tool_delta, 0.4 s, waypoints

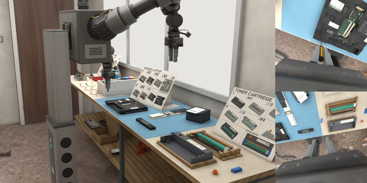R 195 216 1611, 0 100 0, 48 0 -88, 30. L -225 504 2196, 0 100 1, 58 1 -81, 14. Base. Camera 1457, 0 24 97, 100 0 0

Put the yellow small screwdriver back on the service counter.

R535440505504480542504 L521530451494500501486 B500500500
